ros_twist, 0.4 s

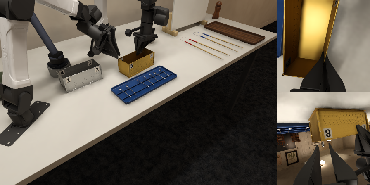R 257 84 86, 89 2 -46, -3 100 0, 22. L 321 186 55, -7 -14 -99, -88 48 -1, 1. Camera 567 -596 489, -22 73 -64, 96 29 0

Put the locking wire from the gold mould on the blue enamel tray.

right_twist: {linear: {x: 0.002, y: -0.001, z: -0.008}, angular: {x: 0.00, y: 0.00, z: 0.00}}
right_gripper: {position: 0.022}
left_twist: {linear: {x: 0.000, y: 0.000, z: 0.000}, angular: {x: 0.00, y: 0.00, z: 0.00}}
left_gripper: {position: 0.000}
